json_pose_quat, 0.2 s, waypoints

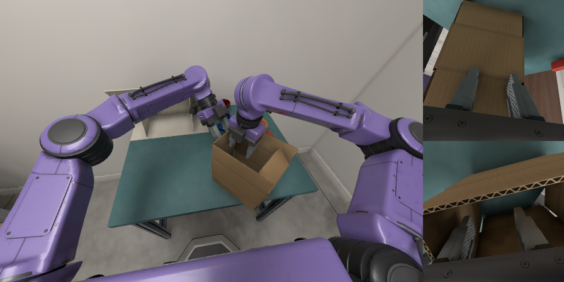R 404 -153 182, 0 0 -100, -78 -63 0, 60. L 463 -109 185, -50 -40 -77, 63 -78 -1, 44. Base. Head -8 50. Camera 127 -11 572, 64 -9 -77, -14 -99 0
{"right": {"position": [0.404, -0.153, 0.182], "rotation": [0.002, 0.902, -0.432, 0.000], "gripper": 0.060}, "left": {"position": [0.463, -0.109, 0.185], "rotation": [0.110, 0.887, 0.313, -0.320], "gripper": 0.044}, "base": [0.000, 0.000, 0.000], "head": [-0.141, 0.872]}

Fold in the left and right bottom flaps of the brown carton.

{"right": {"position": [0.407, -0.152, 0.177], "rotation": [0.001, 0.902, -0.432, 0.001], "gripper": 0.094}, "left": {"position": [0.463, -0.108, 0.185]}}
